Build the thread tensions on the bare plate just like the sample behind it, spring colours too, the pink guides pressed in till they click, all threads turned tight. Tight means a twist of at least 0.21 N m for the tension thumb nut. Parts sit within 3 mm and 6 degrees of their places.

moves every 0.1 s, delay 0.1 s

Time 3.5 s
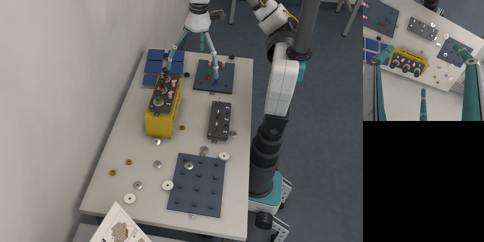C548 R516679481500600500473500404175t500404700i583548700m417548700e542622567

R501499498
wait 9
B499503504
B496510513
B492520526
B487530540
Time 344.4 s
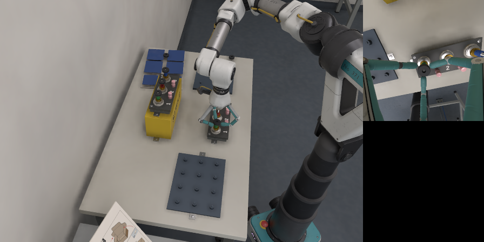C548 R540753473500600500568500573035t500477667i520512668m479512667e566650552

R502499500500428500500
R501499500500428500500
R501499499500427500500
R501499499500427500500
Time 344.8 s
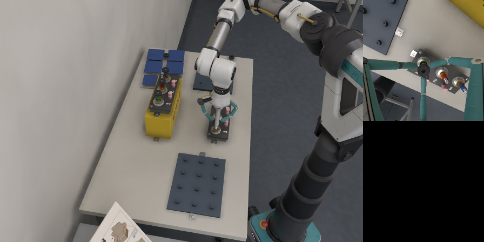C548 R540753473500600500496500600035t500477667i520512668m479512667e566650552

R501499499500427500500
R501499499500428500500
R502499499500428500500
R502499499500428500500
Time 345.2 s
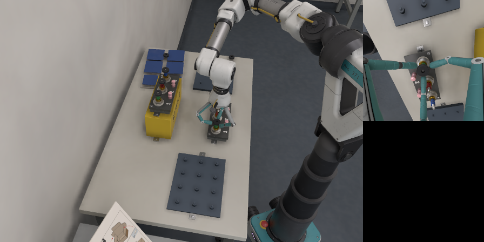C548 R540753473500600500426500567035t500477667i520512668m479512667e566650552

R502499499500428500500
R501499499500428500500
R501499499500427500500
R501498499500427501500
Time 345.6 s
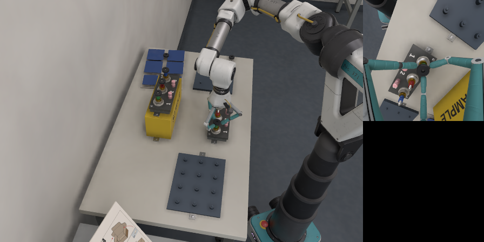C548 R540753473500600500400500495035t500477667i520512668m479512667e566650552

R501498499500439501500
R501498499500461500500
R501499499500481500500
hold
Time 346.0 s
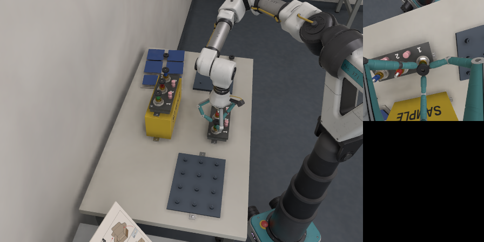C548 R540753473500600500422500437035t500477667i520512668m479512667e566650552

hold
hold
R502499500500501500500t500503500i497499500m502498500
R502499500500502500500t500505500i495498500m504497500
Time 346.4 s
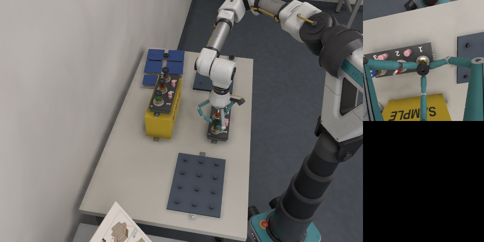C548 R540753473500600500423500436034t500477667i520511668m480512667e566650552

R502499499500504500500t500505500i495497500
R501499499500504500500t500499500i496497500m504498500
R501499499500504500500t500499500i500500499m504498500
R501499499500508500500t500502499i499499499m501500500
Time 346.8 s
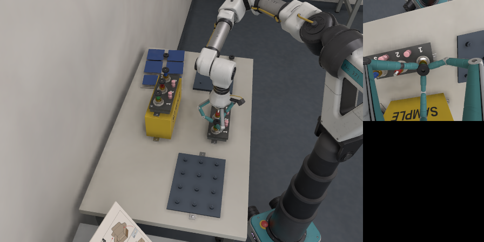C548 R540753473500600500421500439026t500479668i517510668m484509668e566650552

R502499499500526500500t500510496i491495495m507496496
R502499499500546500500t500514492i485491491m512493492
R501499499500563500500t500513492i485491491m513491491
R501498499500571500500t500512493m513491492
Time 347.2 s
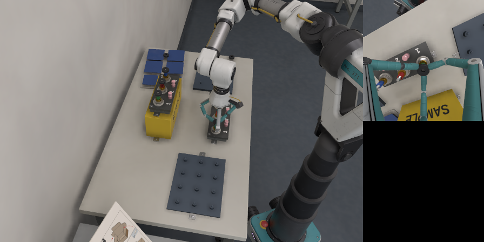C548 R540753473500600500404500474023t500482666i515509667m485510667e566650552

R501498499500574500500t500512493i485491491
R501498499500574500500t500514492i483490490m516489490
R501498498500574500500t500516491i482489488m517488488
R501498499500574500500i481488488m519488488
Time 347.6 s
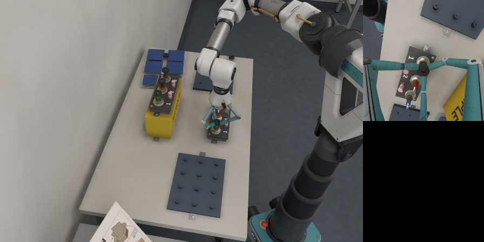C548 R540753473500600500414500551022t500482666i514509667m485509666e566650552

R501498499500575500500
R501497499500575500500t500516491
R501497498500575500500
R501497498500574500500
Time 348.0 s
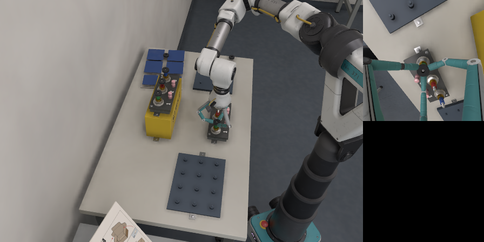C548 R540753473500600500479500598022t500482666i514510667m485509666e567650552

R501498498500574500500
R501498498500574500500
R501498498500575499500
R500497498500574499500i482487488m518487487
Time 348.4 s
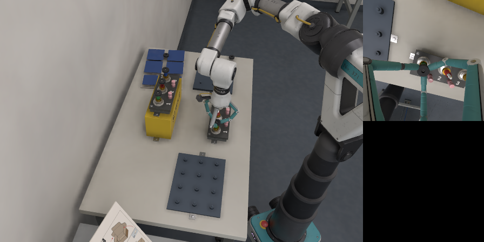C548 R540753473500600500556501583022t500483666i514510666m485510666e567651552

R500497498500572499500
R500497498501569500500
R500497498501565500500
R500497498500560500500
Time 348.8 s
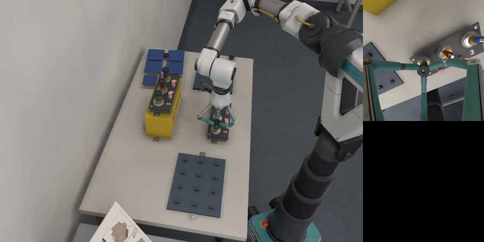C548 R540754473500600500598500521022t500483666i514510666m485510666e567651552

R500497498500555500500
R500497498500550500500
R500497498500545500500
R500497499500540500500
